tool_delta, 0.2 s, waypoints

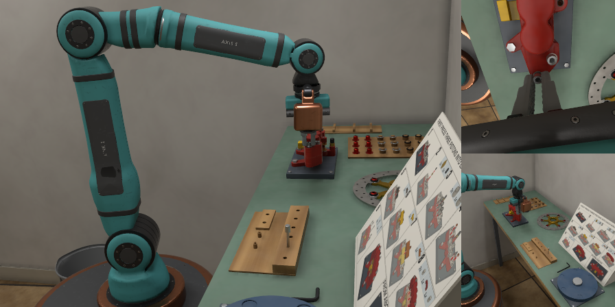R 173 403 1231, 0 100 0, 99 0 -12, 11. Camera 505, -3 32 95, 100 9 0

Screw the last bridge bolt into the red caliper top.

R500500503501499539489
